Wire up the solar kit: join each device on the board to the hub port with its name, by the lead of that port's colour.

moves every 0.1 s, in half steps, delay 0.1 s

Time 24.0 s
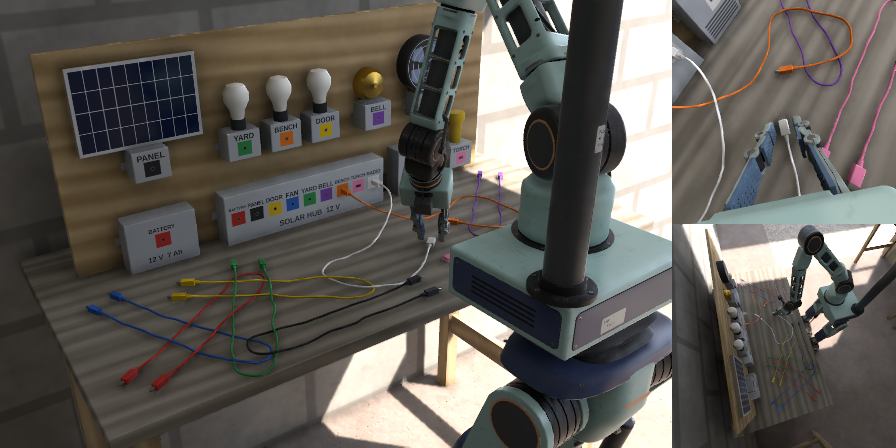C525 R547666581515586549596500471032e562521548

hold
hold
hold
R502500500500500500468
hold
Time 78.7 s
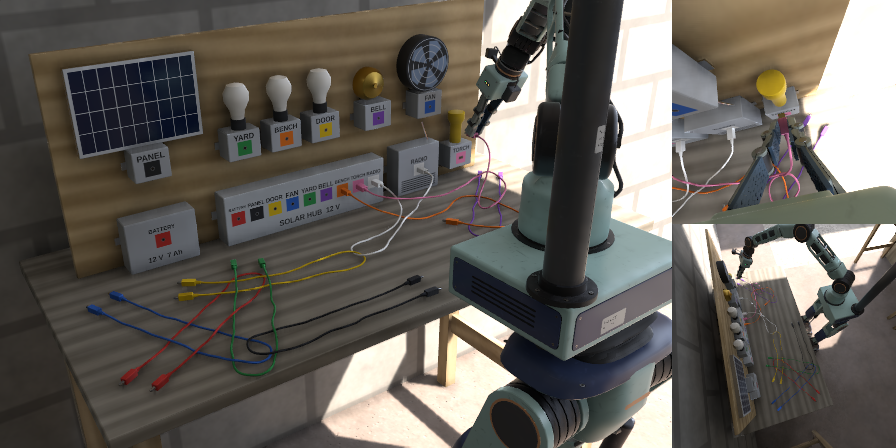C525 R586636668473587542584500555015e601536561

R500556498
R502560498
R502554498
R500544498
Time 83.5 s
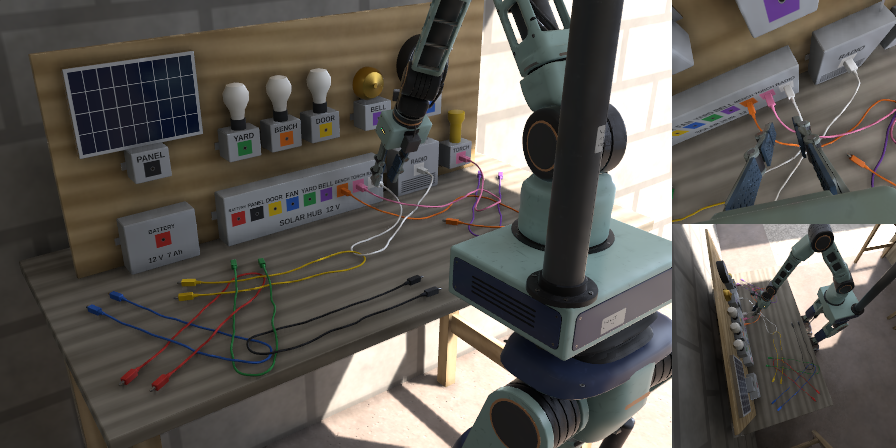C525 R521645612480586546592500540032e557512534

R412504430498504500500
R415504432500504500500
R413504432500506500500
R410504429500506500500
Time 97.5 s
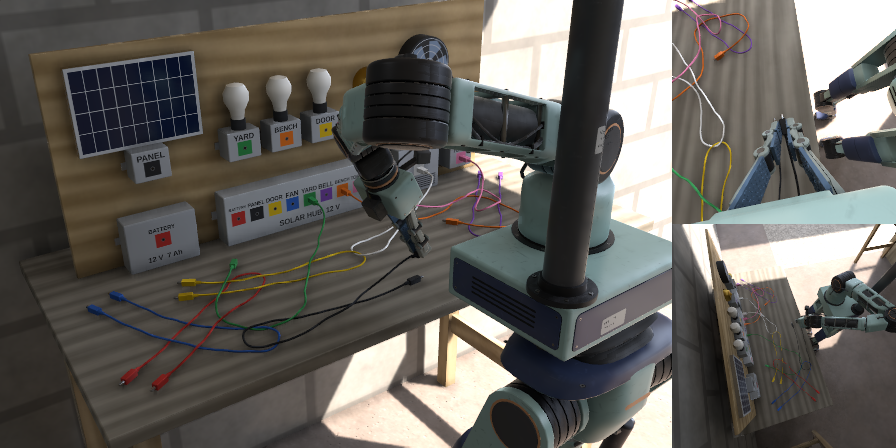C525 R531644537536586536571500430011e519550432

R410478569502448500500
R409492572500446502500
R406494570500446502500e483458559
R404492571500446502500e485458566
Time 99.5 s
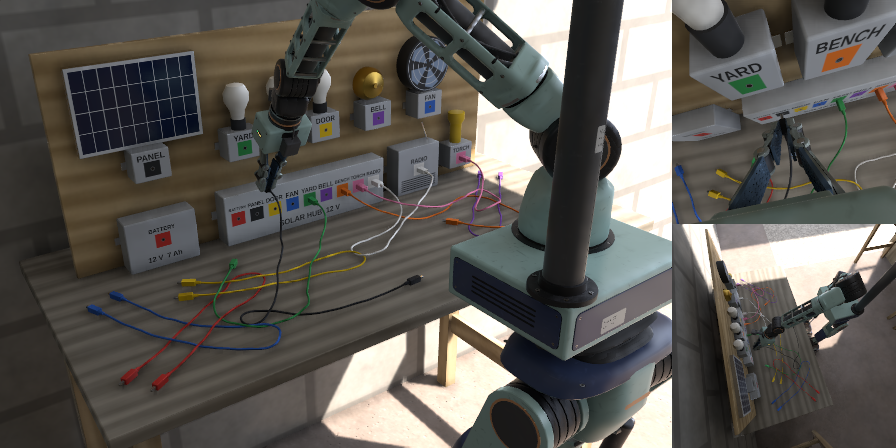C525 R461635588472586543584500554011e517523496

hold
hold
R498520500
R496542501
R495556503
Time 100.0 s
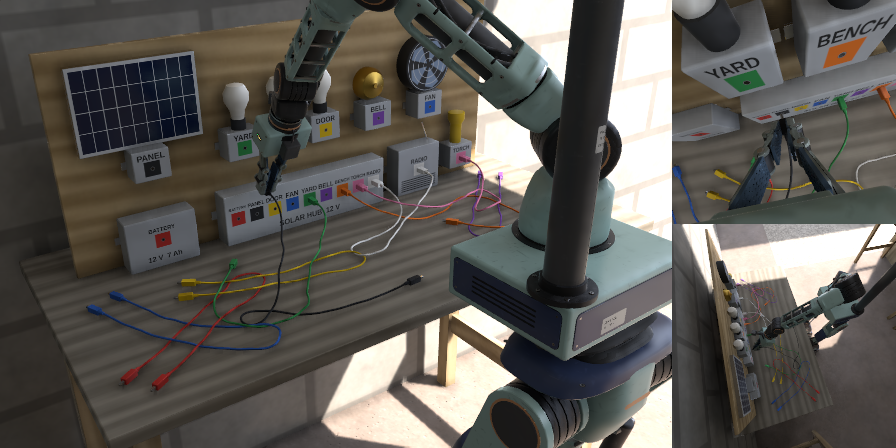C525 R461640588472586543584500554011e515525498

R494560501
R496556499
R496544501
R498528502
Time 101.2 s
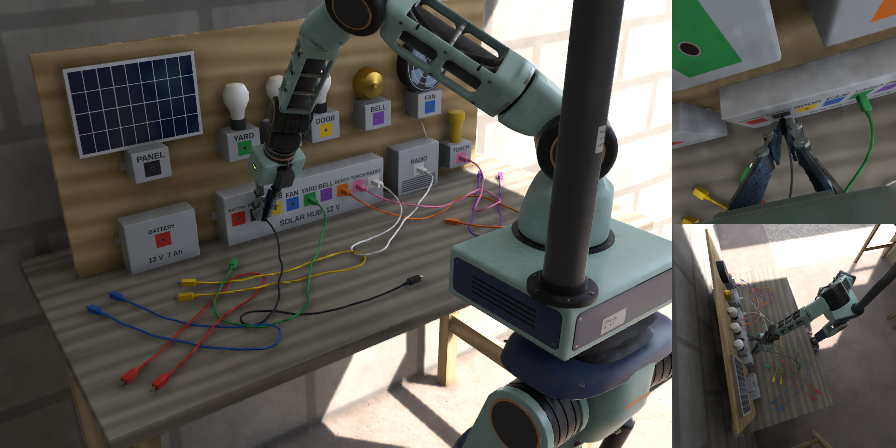C525 R457653592473586542584500554011e510534506

R483500528
R483500526
hold
hold
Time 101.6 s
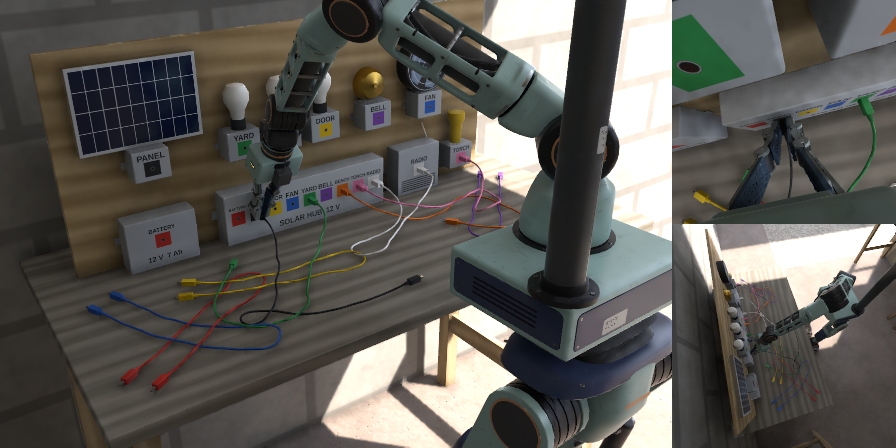C525 R456653593473587541584500554011e509536507

hold
R494500509
R500500502504500501521
R502500500
R502500500502500502500
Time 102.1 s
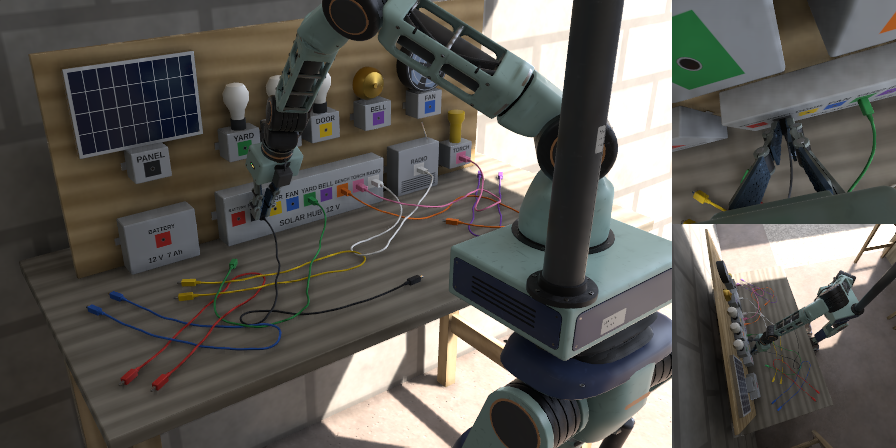C525 R456653593473586542584499554014e509535506

hold
hold
hold
R500500500
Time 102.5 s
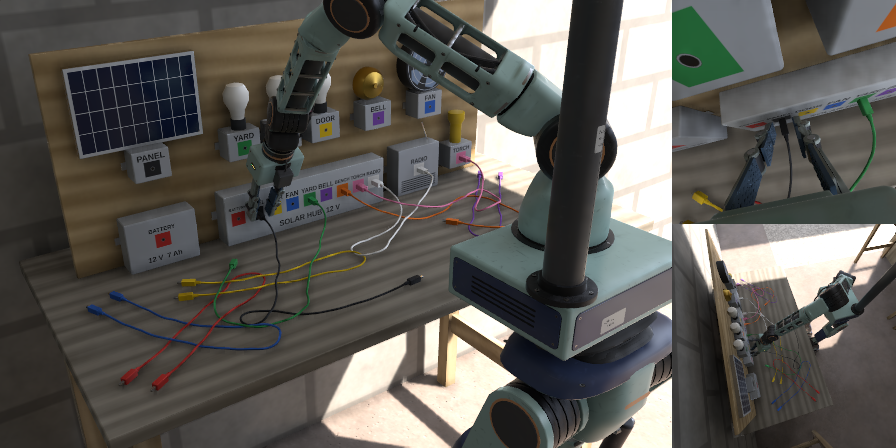C525 R457653593472586543584500554032e510534507

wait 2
R509478484
R517458464500496500500
R511452432500482500500
R498464409500468500500
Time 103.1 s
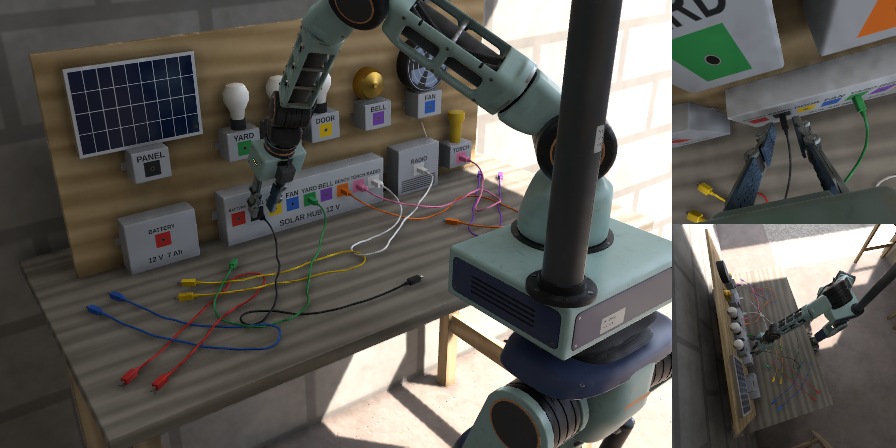C525 R459647588471586542582500557032e516526503

R478482394498454500500
R465496389498442498500
R459502388500438498500
R456502386500438500500
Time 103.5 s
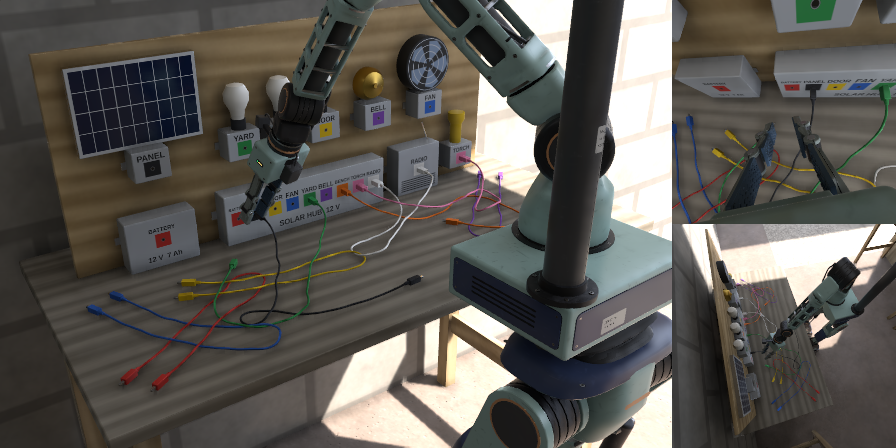C525 R454644565458586529557499582032e529516510

R456502384498438500500
R458502386498438500500
R458504386498438500500
R461504388498438500500e494514522
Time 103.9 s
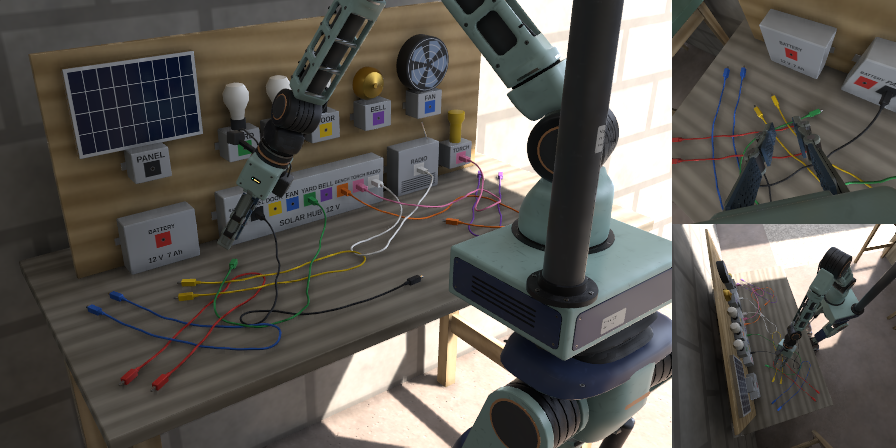C525 R446645539450586508514499599032e533516519

R459504388498438500500e484518511
R460504386498438498500e477524507
R461504388498438498500e470526502
R461504388498440500500
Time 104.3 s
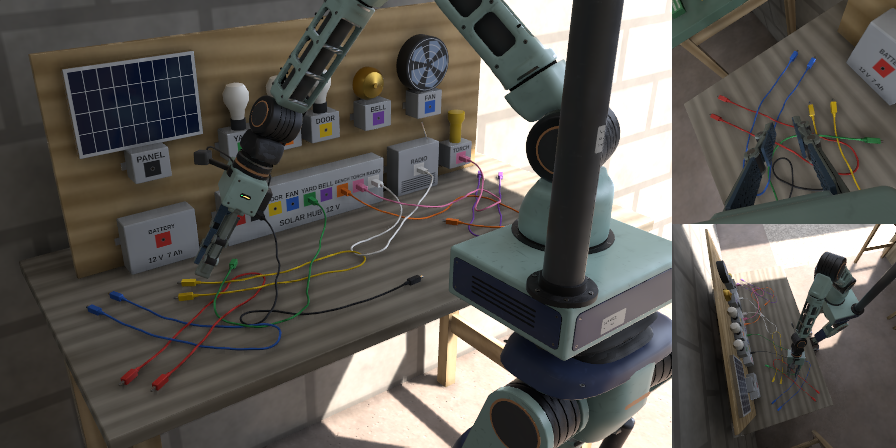C525 R437646514453587484467500594032e528520519

R463506387498440500500
R463510389500440500500
R463520391500442500500
R465530399498446500500
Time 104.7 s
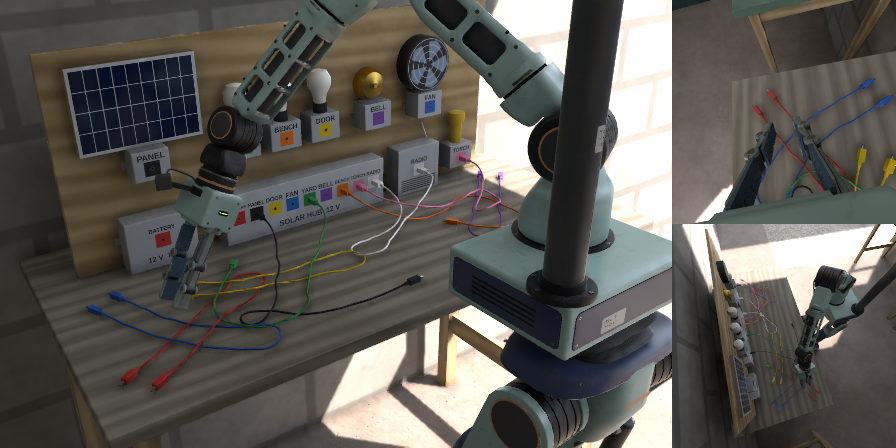C525 R429647489465587465429500570032e517529516

R473532420498458500500
R481528447498472502500
R492516471500484502500
R496506493
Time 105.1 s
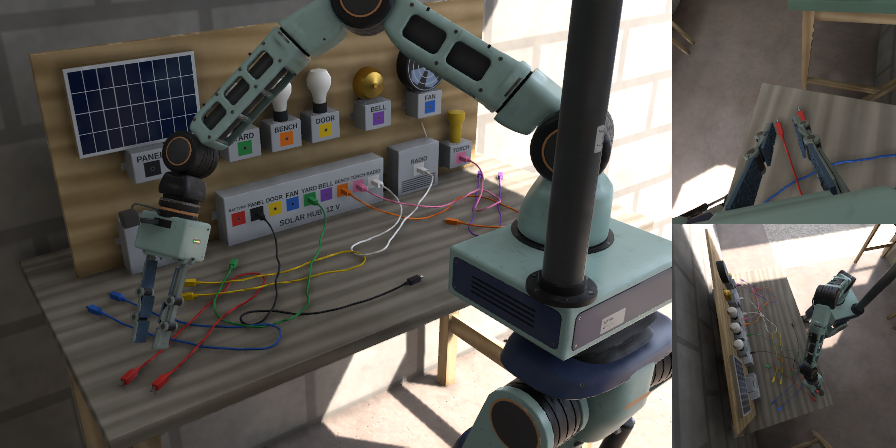C525 R424654474477587456412500547032e509539513

hold
hold
R500500500
hold
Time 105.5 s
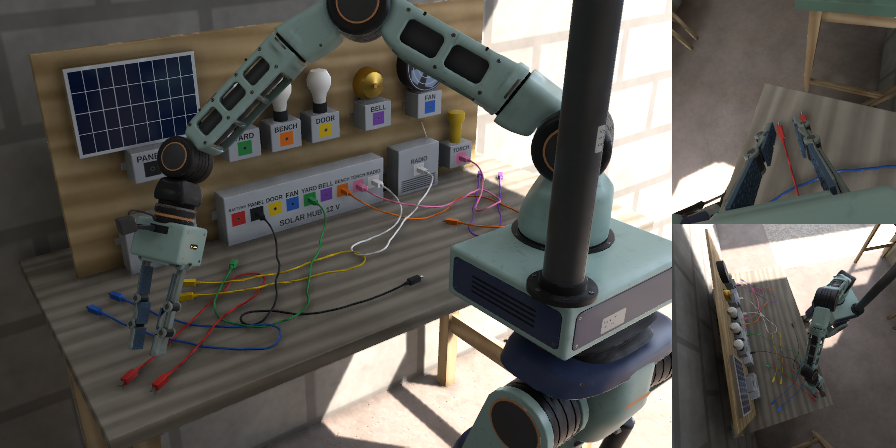C525 R424654473477587456411500546032e509539513

hold
R512524498496496501500
R522548496495492503500
R520556496
R510546498498498502500
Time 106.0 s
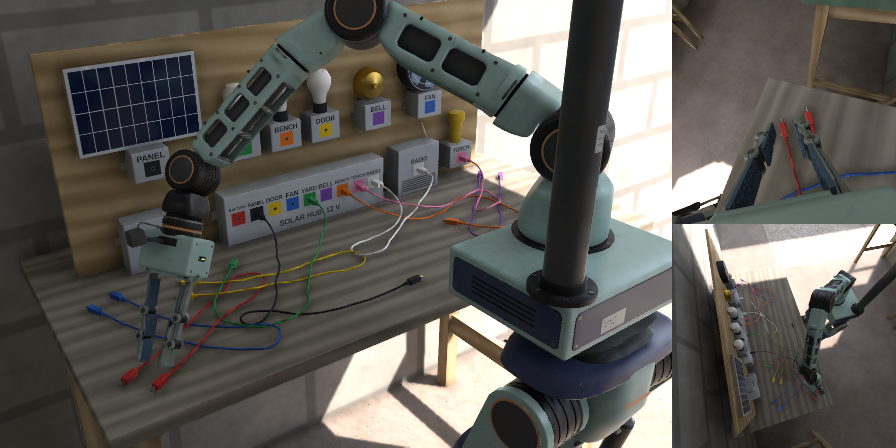C525 R427662473478585453410500543032e508544517

R504532499498498500500
R500518502
R500506500
hold
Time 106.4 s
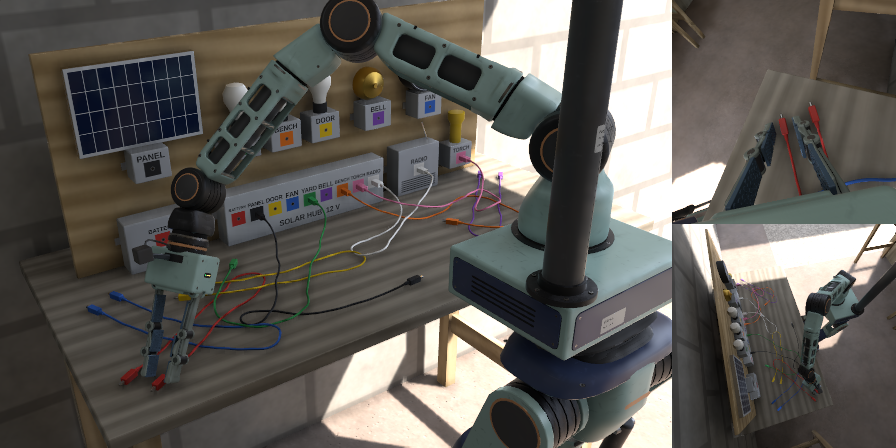C525 R428667473478585452409500542032e507548519

R500500500500500500468
hold
hold
hold
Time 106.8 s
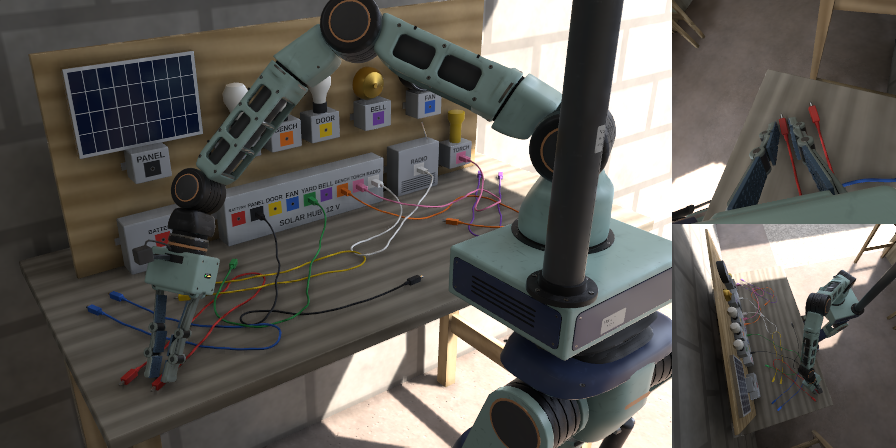C525 R428667473478585452409500542011e507548519

hold
hold
hold
hold
R501474504500506500500
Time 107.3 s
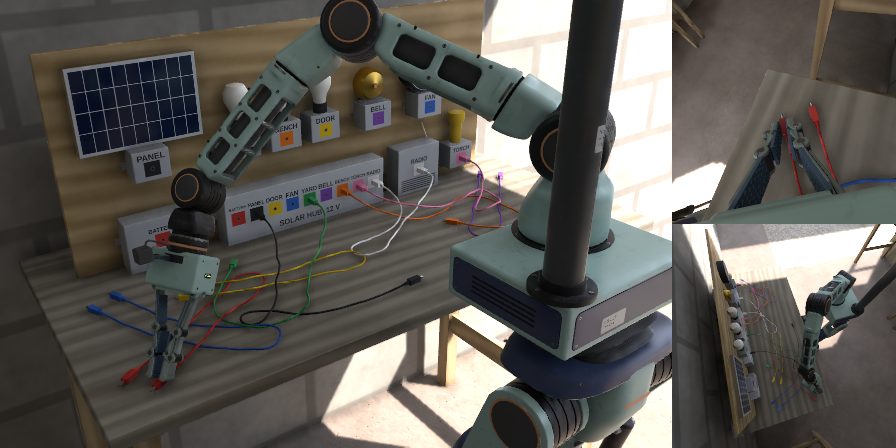C525 R428667473478585452409500542011e507548519

R502442508500510500500e522448487
R504412511500514500500
R505398515500520500500
R505392525500526500500
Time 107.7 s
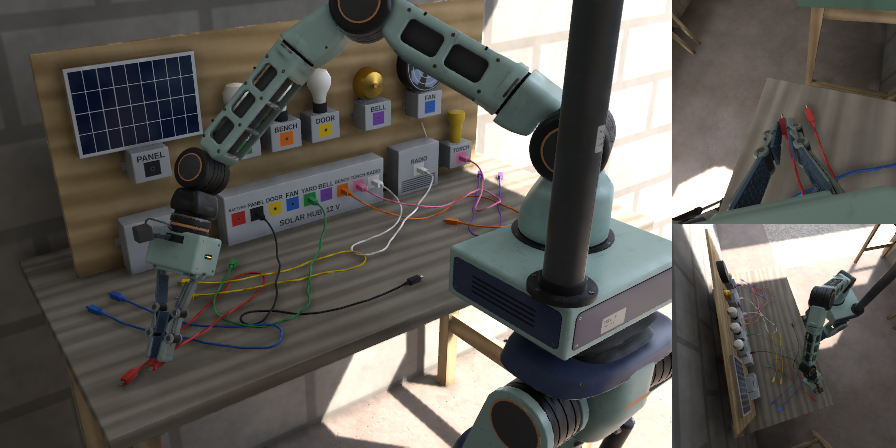C525 R428653475473585454413500550011e514533516

R508396537500530498500
R512410559500540498500
R518430578500548498500
R522460596500554498500
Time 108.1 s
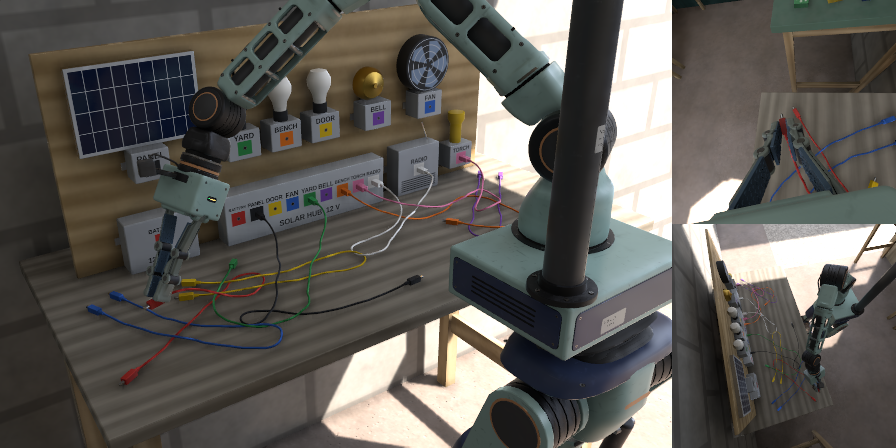C525 R430632485462585463430500572011e528517513

R522488608500558498500
R523504612500560500500
R525510613502560500500
R525510613502560500500
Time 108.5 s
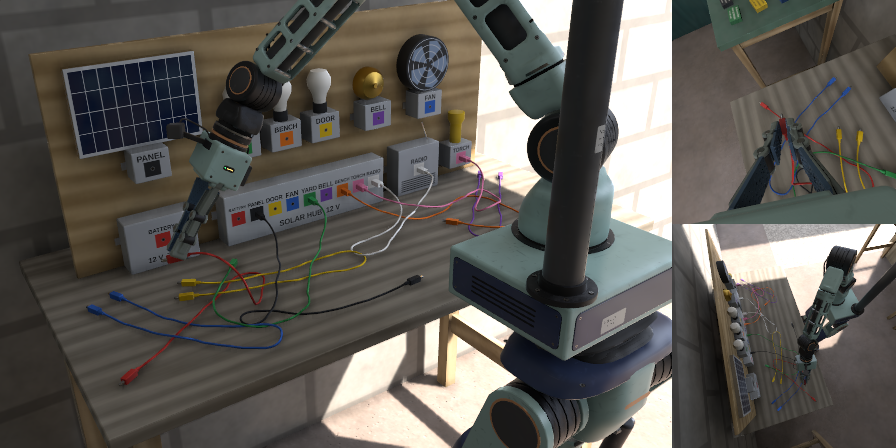C525 R435629509450585482468501595011e536511512

R525510611502558498500
R525510611502558498500
R527510611500558500500
R527512611500560500500
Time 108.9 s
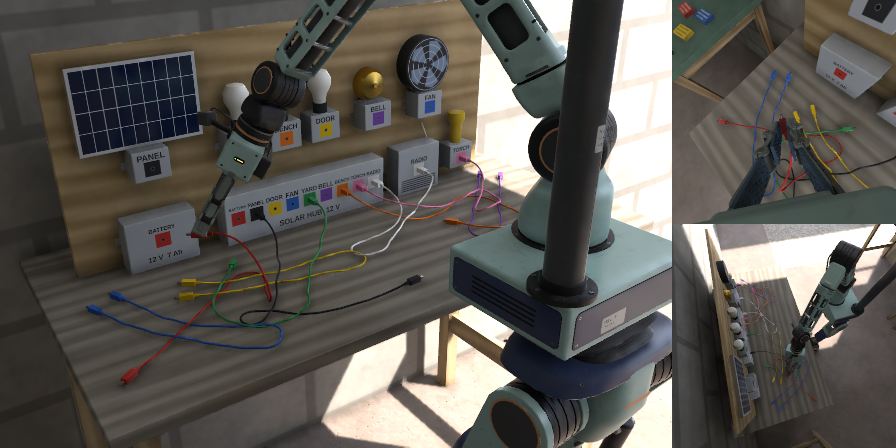C525 R440631533448585505512501599011e536510508

R527512613502560498500
R525510611502560498500
R527510611502560500500
R527512611502558500500e434546448
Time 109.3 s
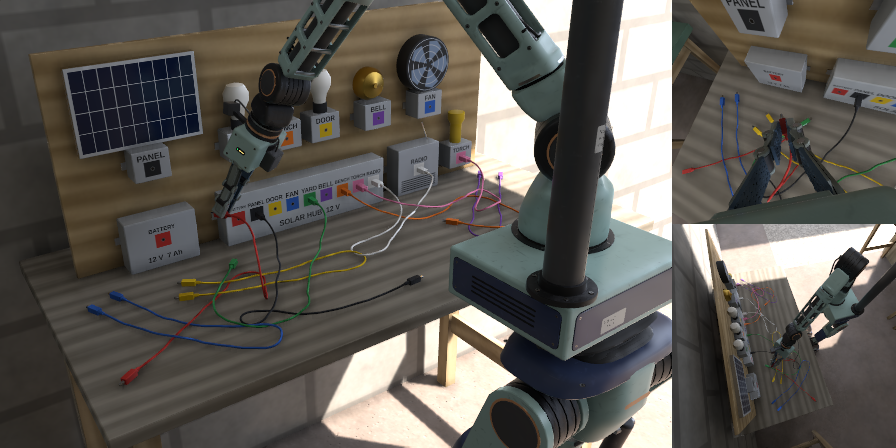C525 R446633558456586527554501584011e527514500

R526512607502556498500e429558453
R519508584502546498500e442554467
R514504560502532500500e457542478
R506502529502516500500e477524488
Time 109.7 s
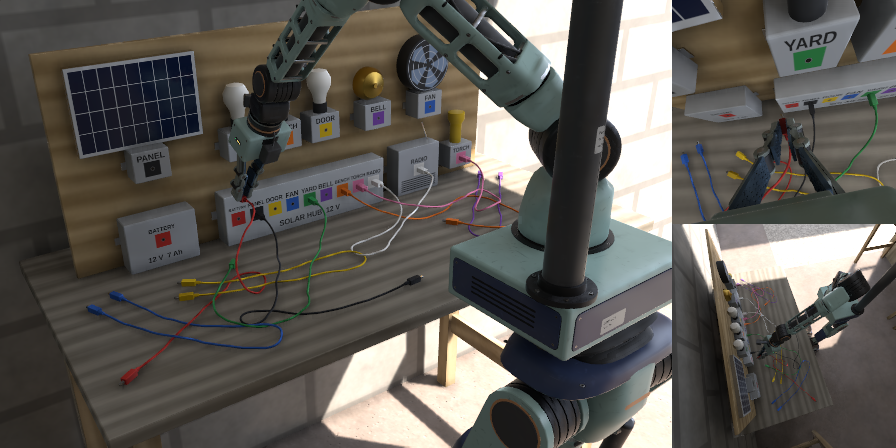C525 R451635579470586541581501558011e515524493

R502502510502506500500e491510496
hold
hold
hold
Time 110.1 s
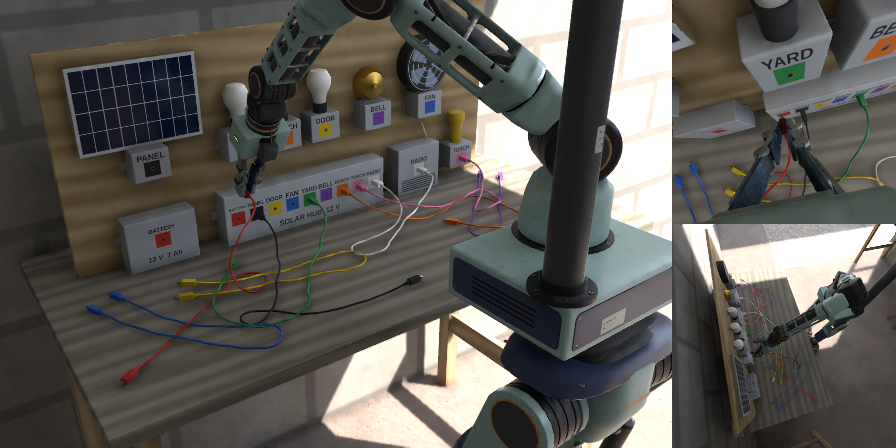C525 R451635581472585544584500554011e514526492

hold
hold
R500520500
R498542500
R496558501
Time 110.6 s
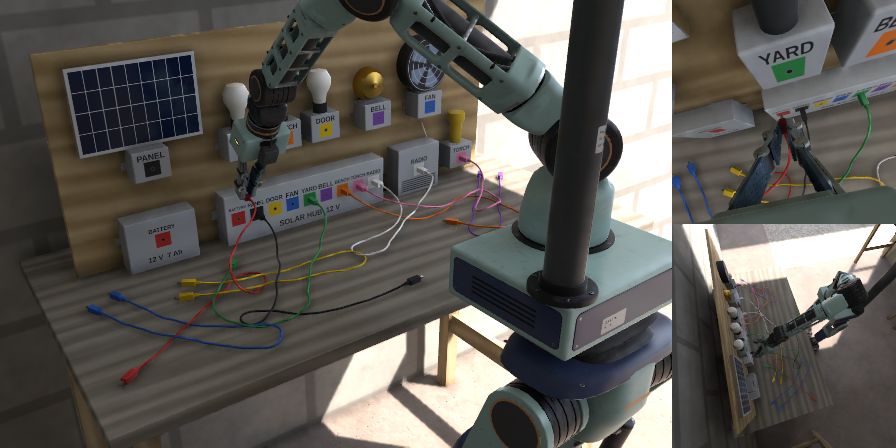C525 R451640581472585544584500554011e513528493

R496560501
R498556500
R498544500
R496528503
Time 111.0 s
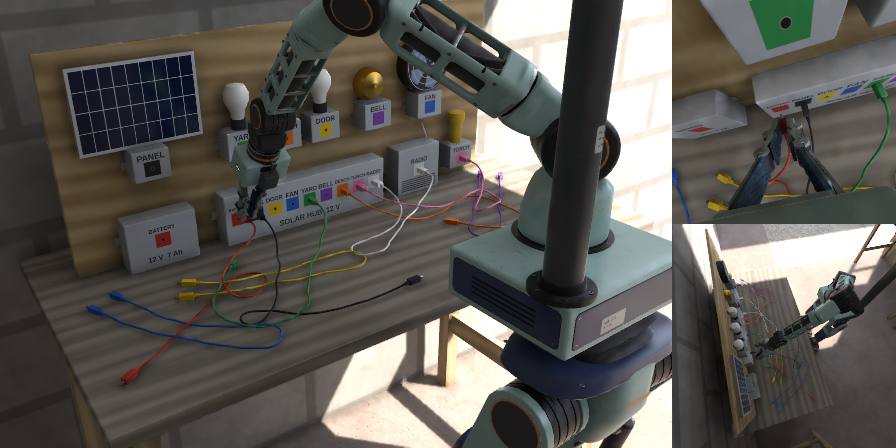C525 R450651582472585544584500554011e509533498

R497514505
R495504507
R494500509
R493500514
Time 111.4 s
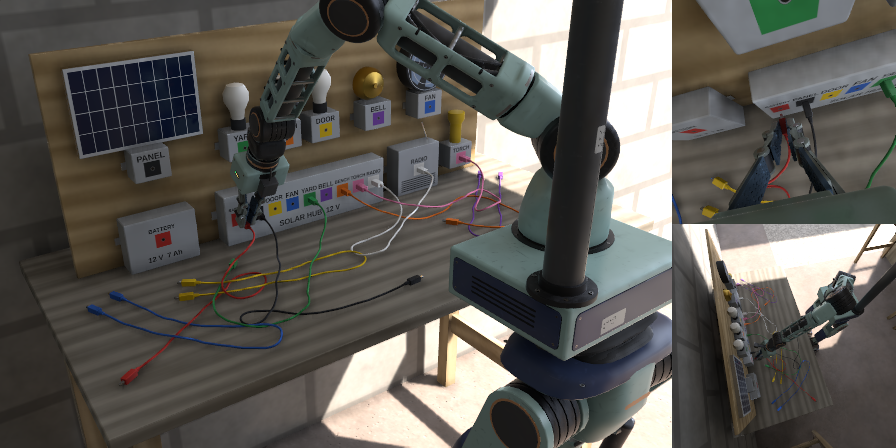C525 R449653583471585544584500554011e508535500

R491500516
R489500518
R488500521
R483500528
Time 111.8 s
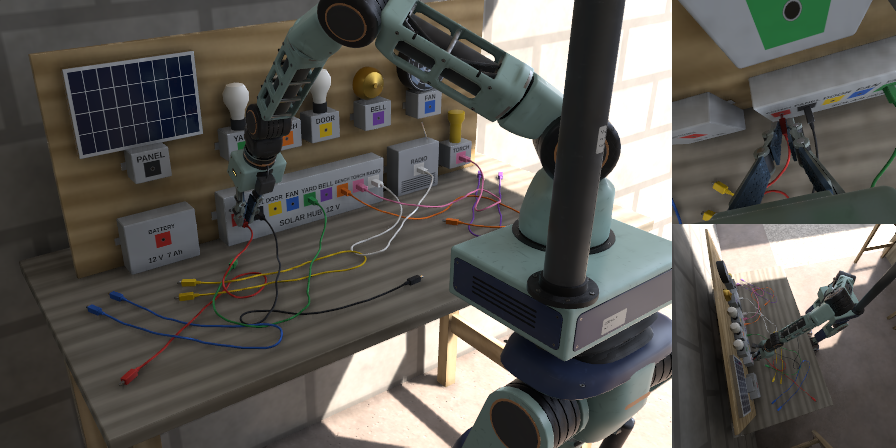C525 R448653585472586542584500555011e507537501

R479500535
hold
hold
R494500509
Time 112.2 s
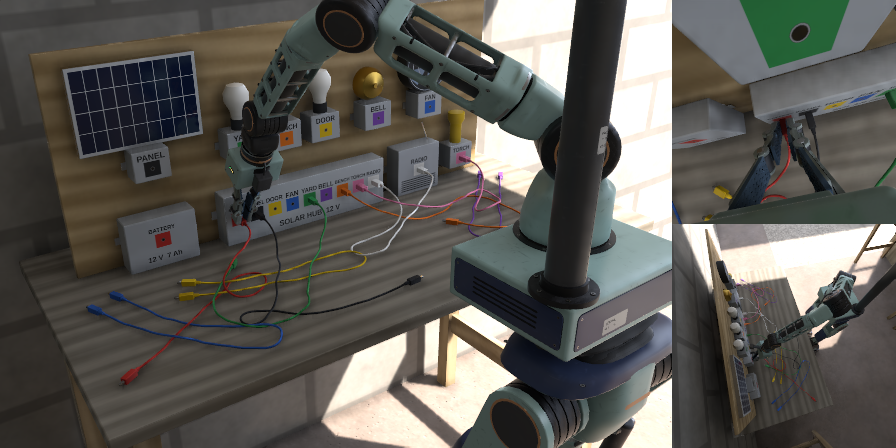C525 R447653587473587542584500554011e506538502

R500502500505500503521
R502500498
hold
R500500498
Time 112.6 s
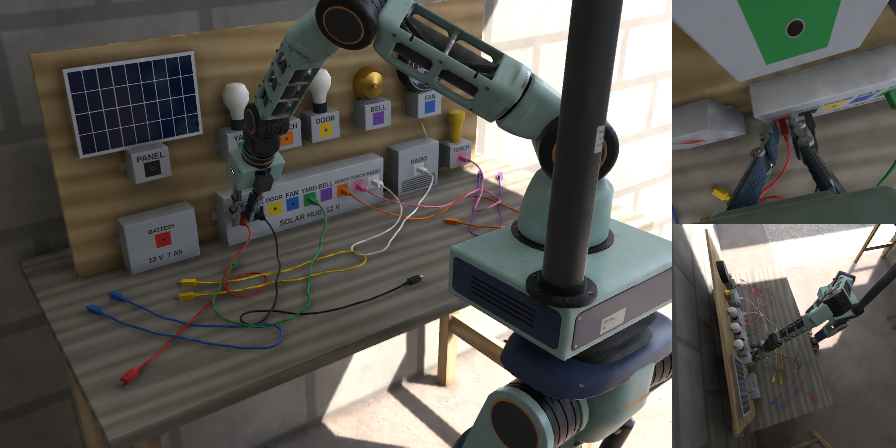C525 R447653587472586543584500554032e507537502

hold
hold
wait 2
R509480486
R518460468500502500500
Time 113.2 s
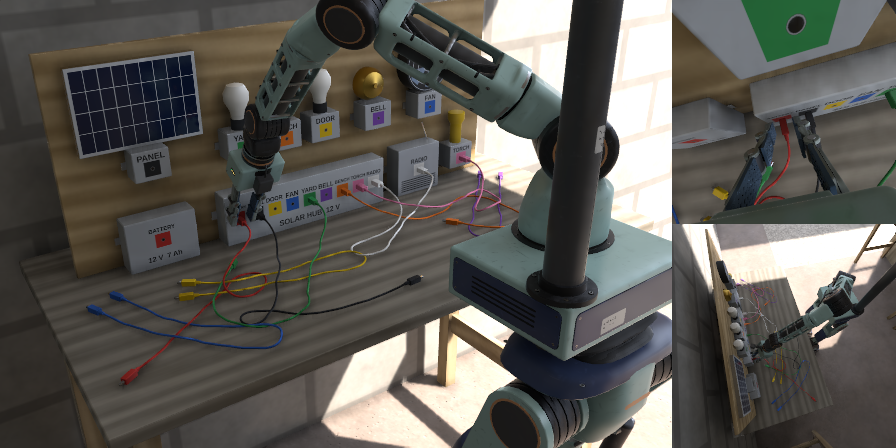C525 R447653586472586543584500554032e508536500

R519458455500512500500
R515472454500524498500
R504494460500532498500
R498510468500536498500e461568410
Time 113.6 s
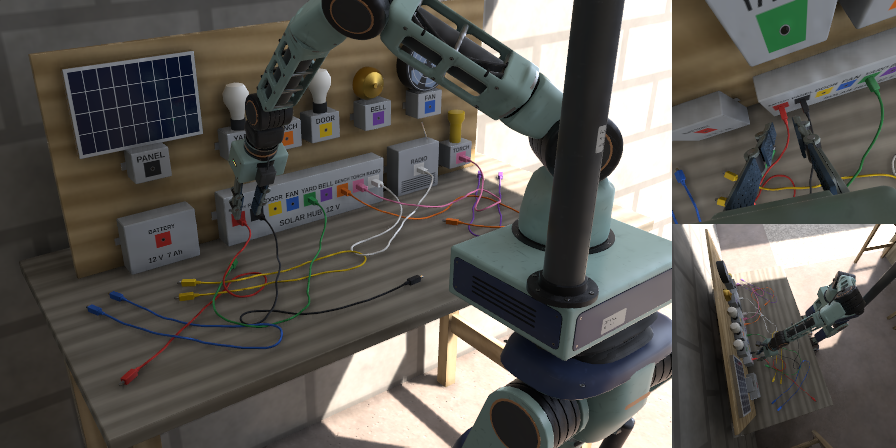C525 R451646578475586545588500547032e508533489

R492518473500538498500
R488518472500538500500
R490518473500538500500
R493518475498538498500
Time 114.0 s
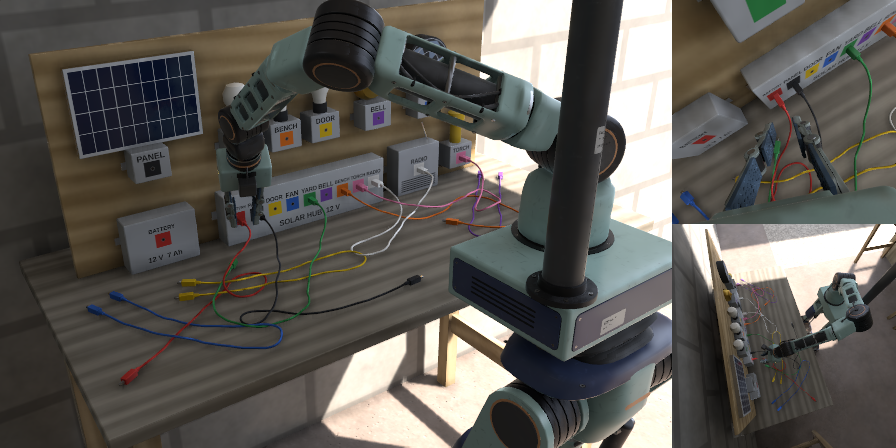C525 R449649571491586550598500518032e500551470

R492518473498538498500
R493518475500536500500
R494516479500528500500
R495510487500520500500
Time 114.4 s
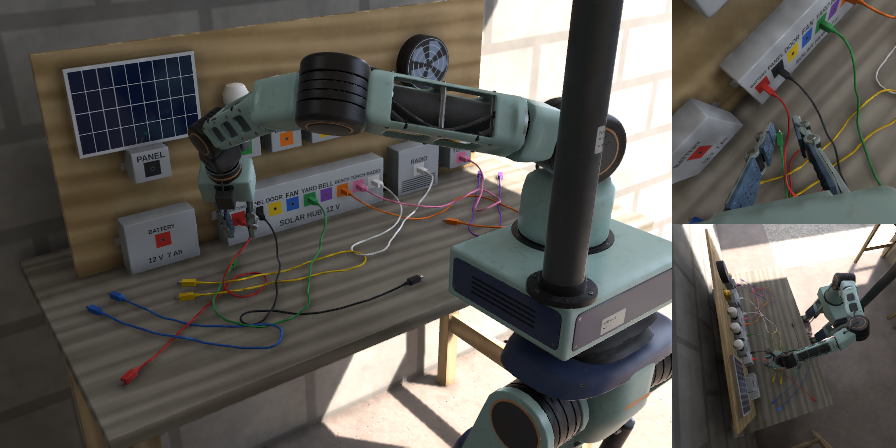C525 R448653565505586550600500490032e497563467

R499506494498512502500
hold
R500500500500500500500
hold
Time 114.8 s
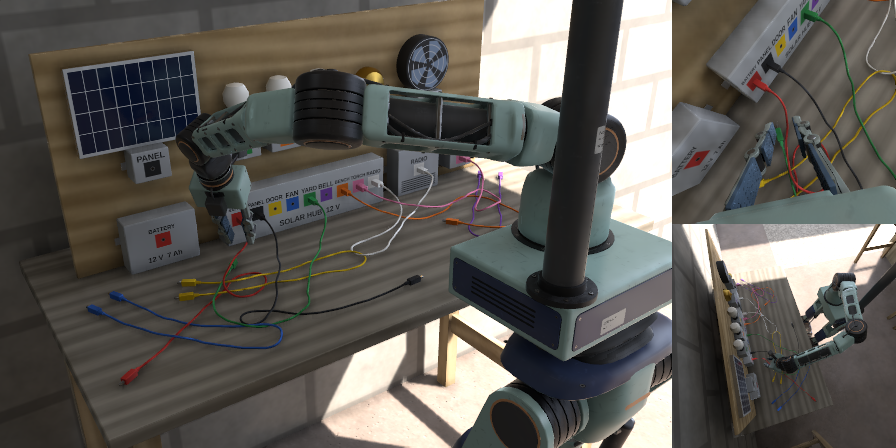C525 R448654564508587549599500483032e497565467

hold
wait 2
R500500500500500500468
hold
hold
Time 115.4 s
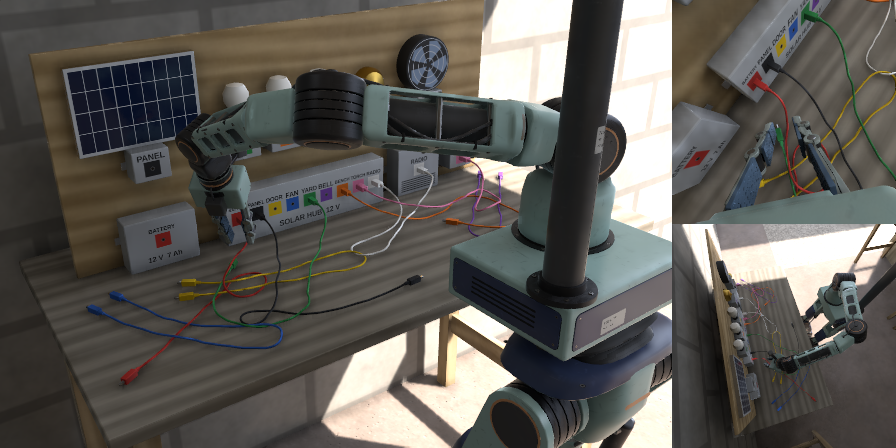C525 R448654564508587549599500483032e497565467

hold
hold
hold
R487502498498498500500
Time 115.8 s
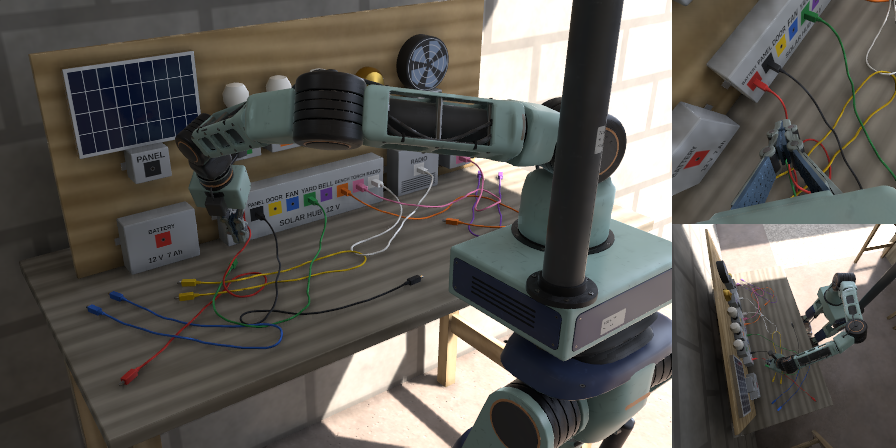C525 R448654564508587549599500483000e497565467

R463506497494492501500
R457522499492490502500
R469546500494494501500
R491552498e493532507
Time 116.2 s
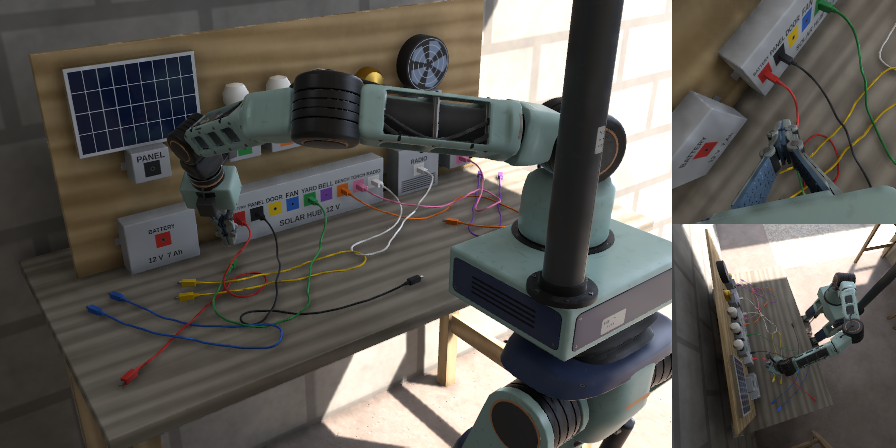C525 R441657563506589546599500488000e495568473

R513534495e498516490
R520514496500498502532
hold
R502500502500500500500
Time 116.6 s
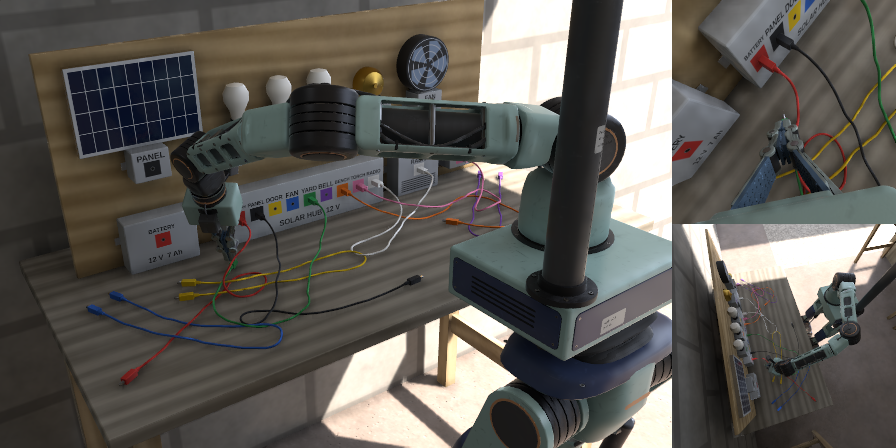C525 R443664563505589546599500489003e495569470

hold
hold
R500500500
R500504500
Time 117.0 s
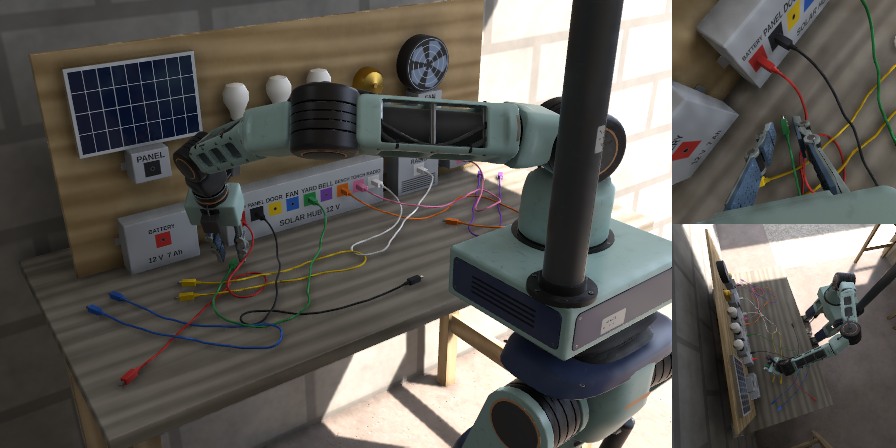C525 R443664563505589546599500489032e495570471

R500510500
R500514500
R500512500
R500508500
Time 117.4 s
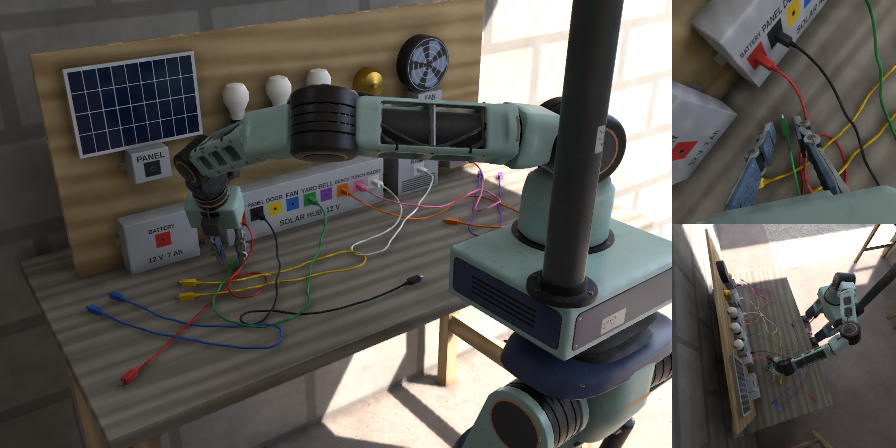C525 R443666563505589546599500489032e495571471

hold
hold
R500500500500500500468
hold
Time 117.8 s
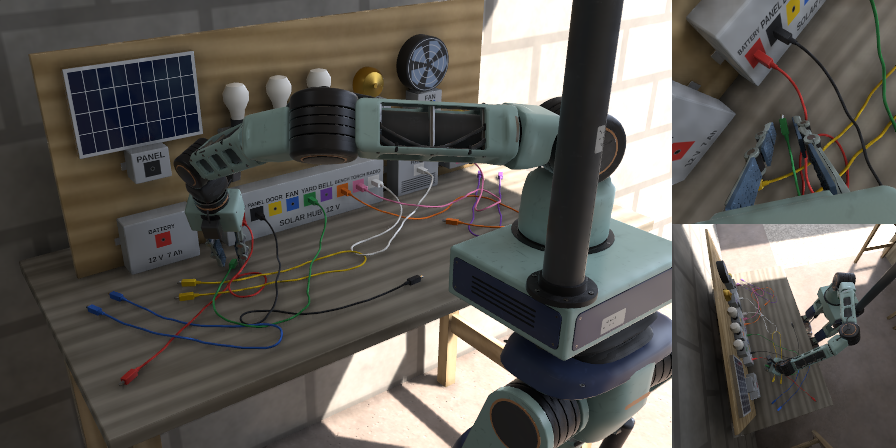C525 R443666563505589546599500489032e495571471

hold
hold
hold
hold
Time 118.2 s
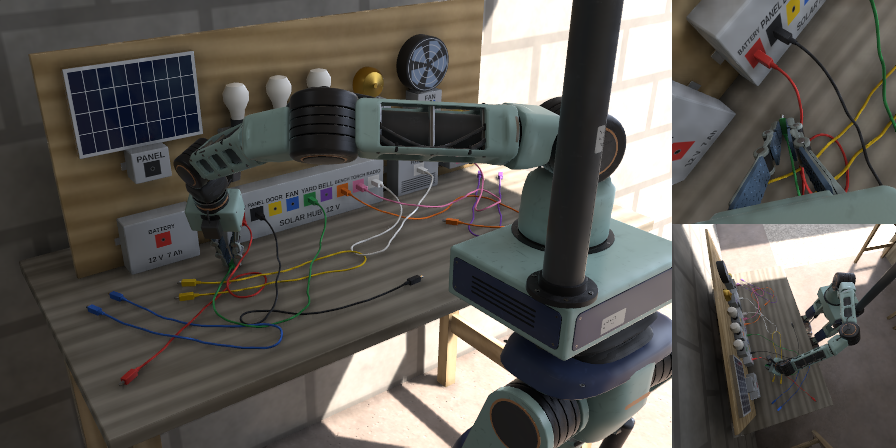C525 R443666563505589546599500489011e495571471

hold
hold
R500478500
R500458500
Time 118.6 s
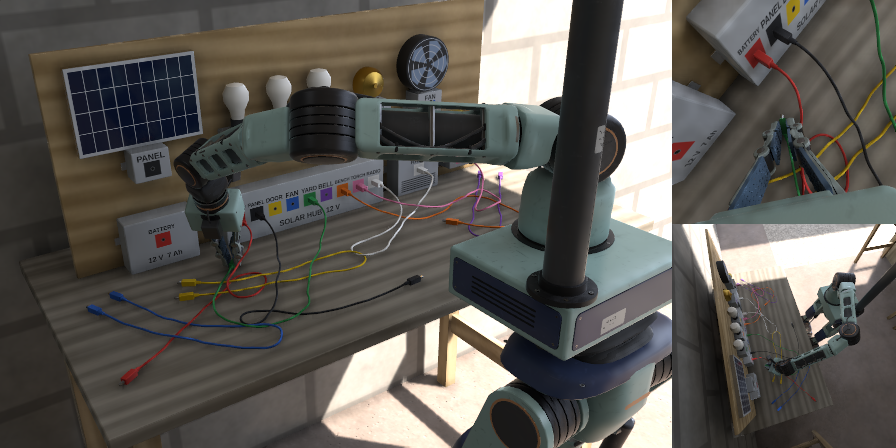C525 R443665563505589546599500489011e495570471

R500446498
R500446500
R500446500
R502444500
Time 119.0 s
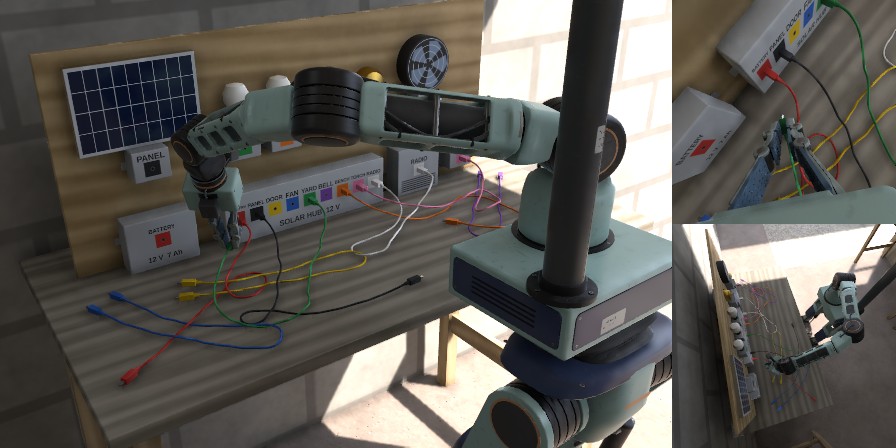C525 R443653563505589546599500489011e497563470

R503442504500494498500e509468496
R506440507500486498500e513464491
R512440510502480500500e518448490
R521438514502476502500e527434490
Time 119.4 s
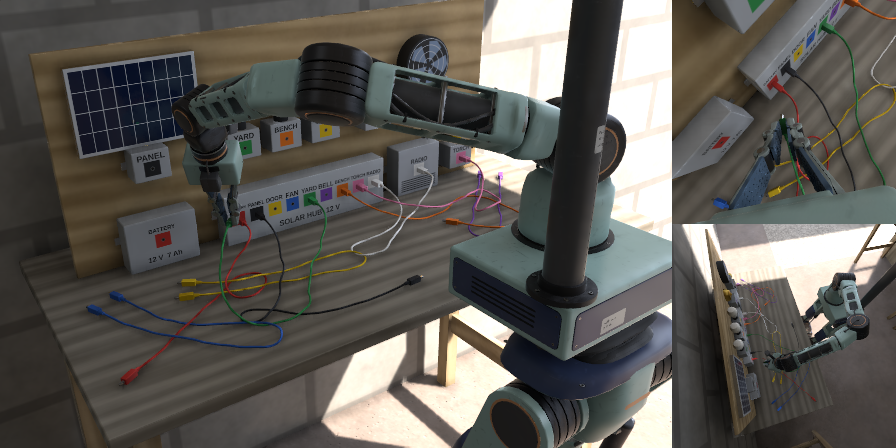C525 R444640564501589546600500498011e500554468

R528436515502474500500
R530434516502476500500
R532434516502476500500
R532434516502474500500
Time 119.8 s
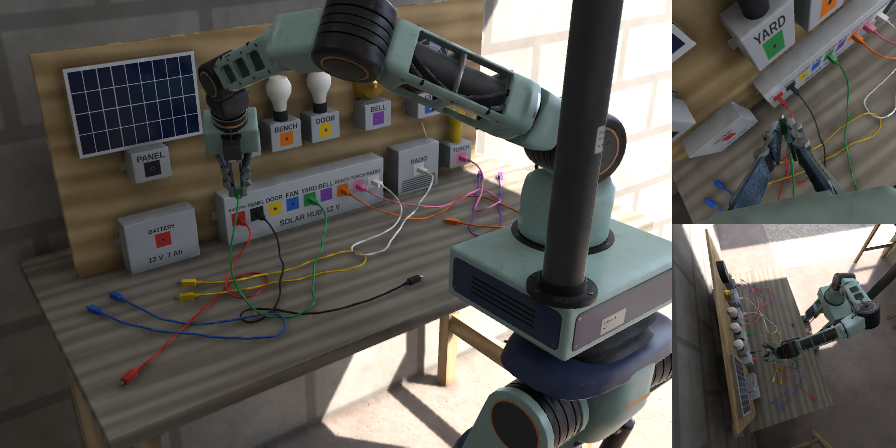C525 R451626568491588547598500518011e508537468

R530434516502474500500
R530434516502474500500
R527434521502474500500
R522434528502474500500
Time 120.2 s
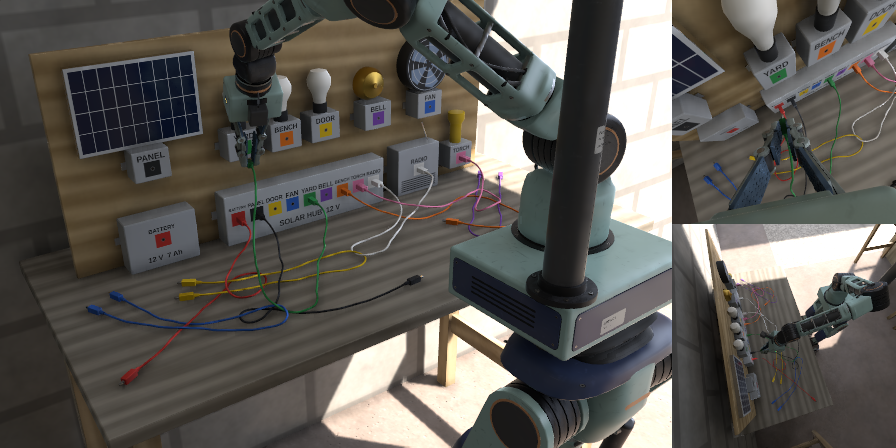C525 R457611572482587545593500537011e519522473

R513436542502476500500e539456541
R505438554502476502500e528468549
R495454554500482502500
R490472543500490502500
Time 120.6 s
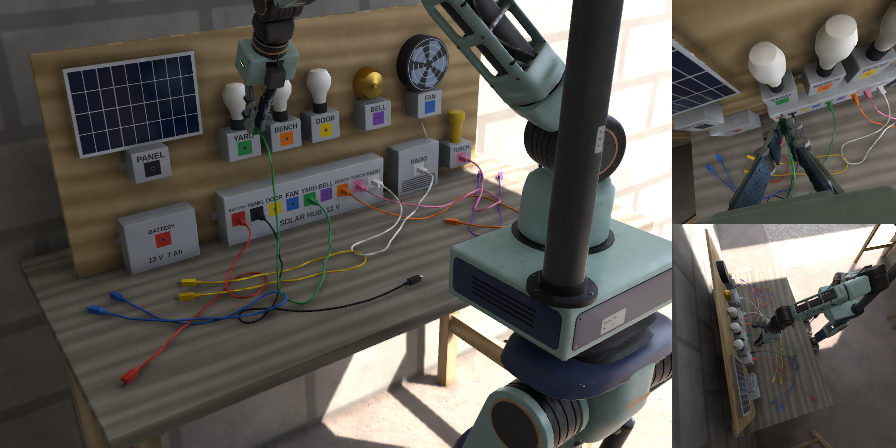C525 R458598582474587542585500552011e525515483

R491486524
R496494509502498500500
R498500500
hold
